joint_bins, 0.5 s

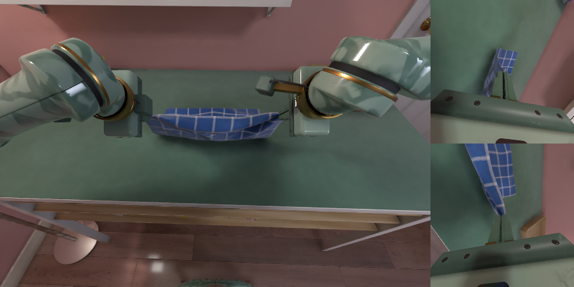R joints 124 45 -104 136 -144 97 -25, 480 -158 184, 60 1 -80, 80 0 60, 1. L joints 82 42 -62 135 103 -136 39, 487 164 173, 59 1 -81, 81 1 59, 2. Torso joints 251. Base. Head 0 52. Camera 179 0 459, 62 0 -78, 0 -100 0

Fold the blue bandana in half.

124 128 127 133 129 129 131 0 125 130 124 132 130 129 132 0 128 128 128 128 128 128
